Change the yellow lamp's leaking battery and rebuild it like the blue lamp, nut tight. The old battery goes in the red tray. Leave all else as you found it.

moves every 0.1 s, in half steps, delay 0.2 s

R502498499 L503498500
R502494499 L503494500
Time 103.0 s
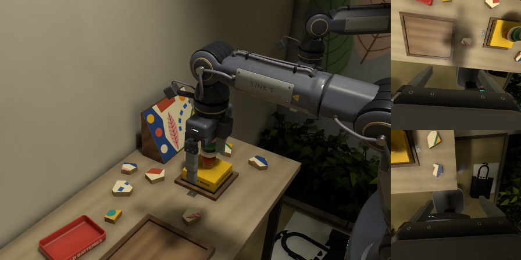C532 R577641514500600500553500585110e654573507 L506635429500600500553500585110e571577386

R503484500e498484501 L502484499e498484501
R503468500e498466501 L502468499e498468501
R503454500e500456500 L503454500e498456501
R502446499e499456498 L503444500e498458501
R502446499e499456498 L502444499e498458501
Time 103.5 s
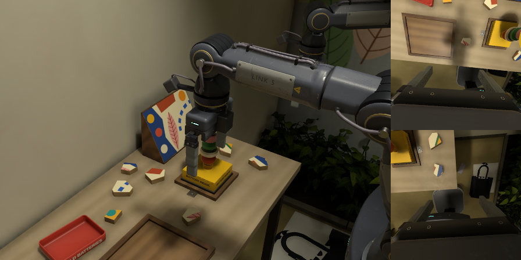C532 R577635514500600500553500585110e655567507 L506629429500600500553500585110e571571386

R502454499e498458501 L502454499e498458501
R503456500e498458501 L502458499e498458501
R503458500e498458501 L503458500e498458501
R503460500e497458500 L503460500e498458501
R502458499e497456500 L503456500e498456501
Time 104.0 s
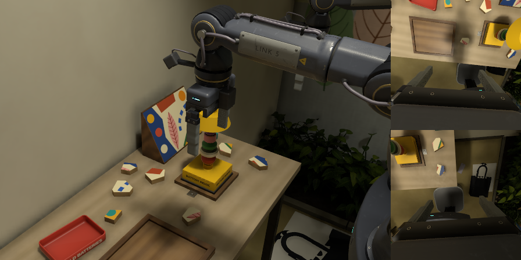C532 R577623514500600500553500585110e655556507 L506616429500600500553500585110e571560386

R502460499e497456500 L502458499e498456501
R502466499e498456501 L502466499e498456501
R503482500e498474501 L502482499e498474501
L503494500
hold
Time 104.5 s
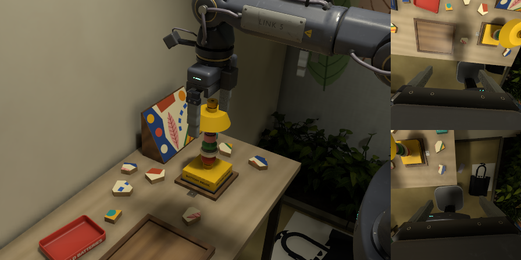C532 R577614514500600500553500585110e654545507 L506608429500600500553500585110e571549386

hold
hold
hold
B503505501
B510517503
B518532505
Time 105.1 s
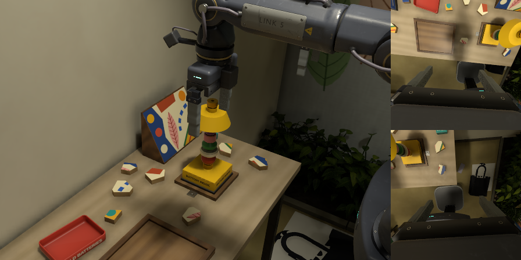C532 R577614514500600500553500585110e654546507 L506608429500600500553500585110e571549386

B523542507
B524544508
B520537507
B513524504
hold
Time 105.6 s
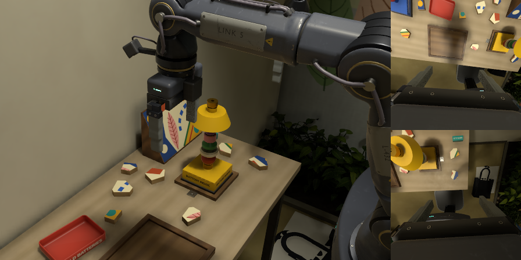C532 R554614501501600500551500586110e633546496 L485608414501600500551500586110e553549373

hold
hold
hold
hold
hold
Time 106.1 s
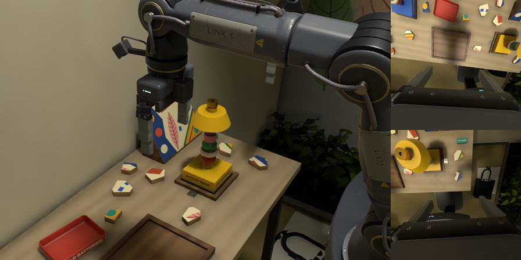C532 R554614501500600500551500586110e631546495 L485607413500600500551500586110e551549372

hold
hold
R495510507503500503500
R486526515504500507494
R475548526506500510500
R466564537509502516489
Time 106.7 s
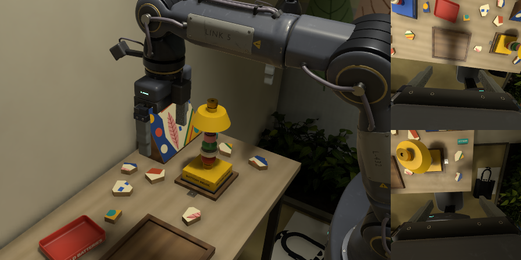C532 R552616501499600501551500586110e630546495 L484608413500600500550500586110e551549372

R458576544510502518500
R457580548511502519495
R455580549513502521500
R455580549513502521496
R454582547513502521500
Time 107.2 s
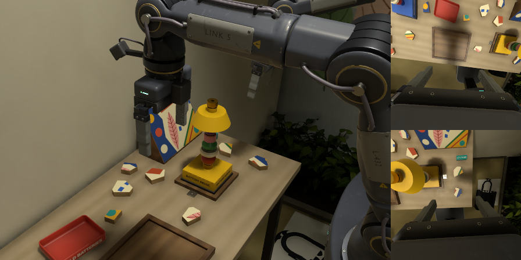C532 R542634511485598509552500586094e622548498 L484608413500600500550500586110e551549372

R455578546513500521495
R455580546513500521500
R455580549513502521495
R454580547513502521500
R455578546513502521496
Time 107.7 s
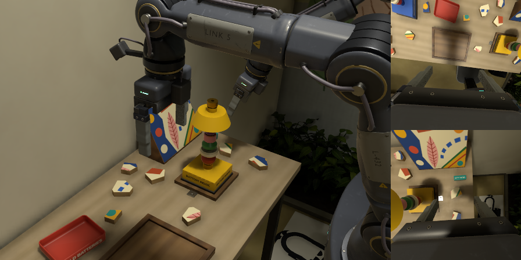C532 R529655524468593520552500585080e608554501 L484608413500600500550500586110e551549372

R457574545511502519500
R460570542510502518500
R469550532509500513500
R481532521506500510500
R491512511
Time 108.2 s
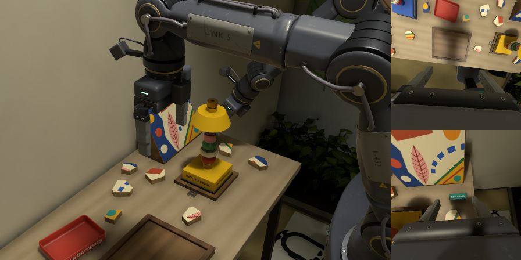C532 R518676536455584529554500584076e588565498 L484608413500600500550500586110e551549371

R498504504503502503497
R500500500501500502497
R502498499500500500500
hold
hold
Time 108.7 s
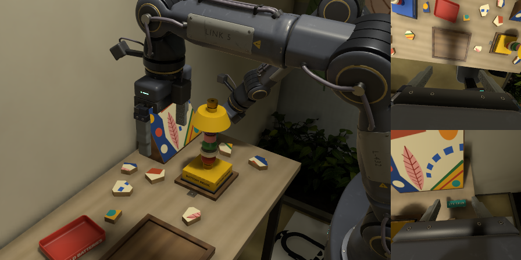C532 R516679538451582531554500584073e584567496 L484608413500600500550500586110e551549371

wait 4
R504498499
hold
hold
hold
R502514499
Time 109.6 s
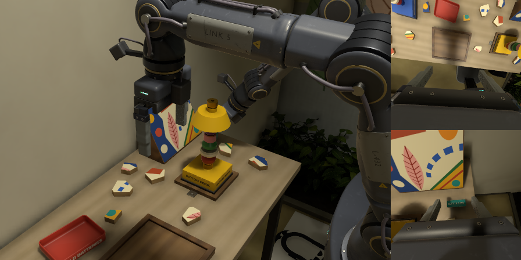C532 R516678538452582531554500584073e585567496 L484608413500600500550500586110e551549372

R502530499500498500500
R502538499
R501538502
R502534499
R502528499
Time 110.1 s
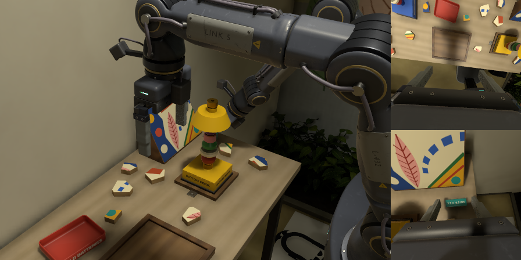C532 R516685538452582530553500585073e579571494 L484608413500600500550500586110e551549372

R503514500
R503504500
hold
R502498499500500500460
R502498499500500500460
R502498499500500500460
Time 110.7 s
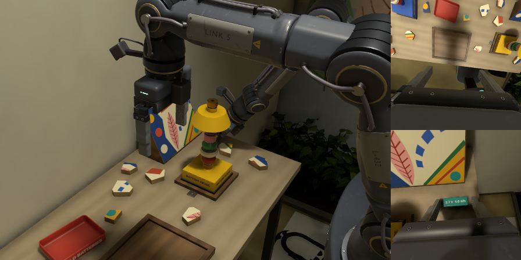C532 R516689538452582530553500585073e576574493 L484608413500600500550500586110e551549371

hold
R503498500500500500460
R503498500501500502490
R501500502501500502490
R502500499500500500490
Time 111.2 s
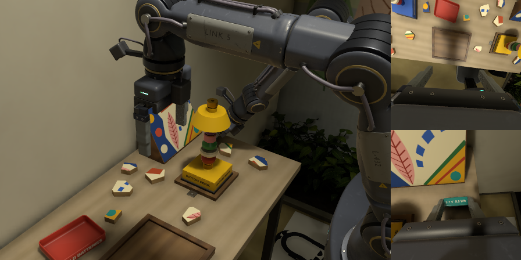C532 R516689538452582530553500585055e576574493 L484608413500600500550500586110e551549371

hold
hold
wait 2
R502482499
R503466497
R513452481500498500500
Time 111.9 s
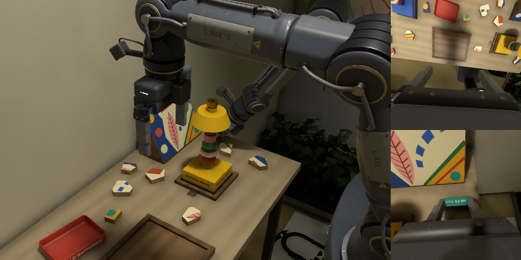C532 R516689538451582531553500585055e576574493 L484608413500600500550500586110e551549372

R526450459500494500500
R541458434500492500500
R551470415500490500500
R549476403500486500500
R545474396500480500500
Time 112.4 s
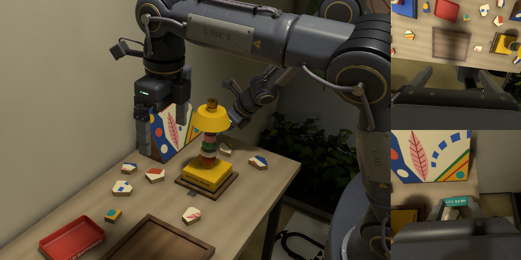C532 R522679527450582528550500587055e584562483 L484608413500600500550500586110e551549371

R536476395500478500500e528470428
R530480393500478500500e527476427
R520492388500478500500e517488422
R512502387500482500500
R506510390500488500500
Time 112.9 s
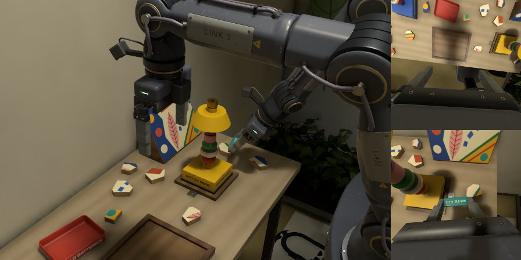C532 R532673500446582519533500594055e591555463 L484608413500600500550500586110e551549372

R504516388500492500500
R503518392500492500500
R499518398
R499514425498496501500
R501512449498496501500
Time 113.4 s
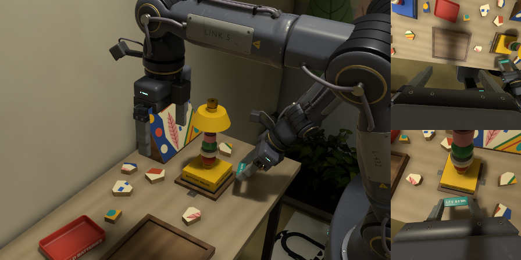C532 R533676474444582515525499597055e593558442 L484608413500600500550500586110e551549372

R502506475
hold
hold
hold
hold
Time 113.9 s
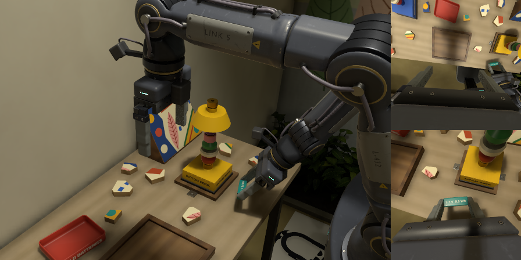C532 R532679461444582513522500598055e595561432 L484608413500600500550500586110e551549372

hold
R503498503
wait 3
R503512500
R503528500
R501542502e469540474
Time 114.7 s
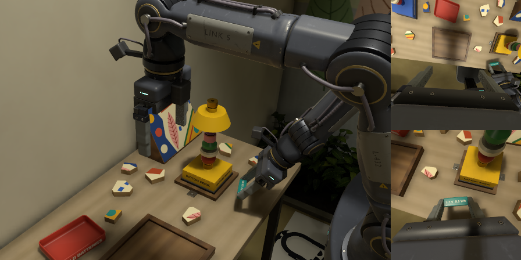C532 R532679462444582513522500598055e594562432 L484608413500600500550500586110e551549372

R501544502e468544472
R503534500e475536480
R503522500500500500517e482522489
R503510500e492512497
Re497504500
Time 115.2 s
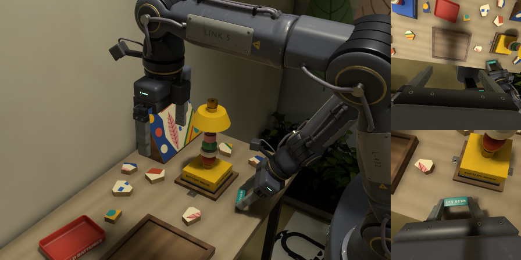C532 R532689462444582513522500598055e587571426 L484608413500600500550500586110e551549372

hold
hold
hold
hold
hold
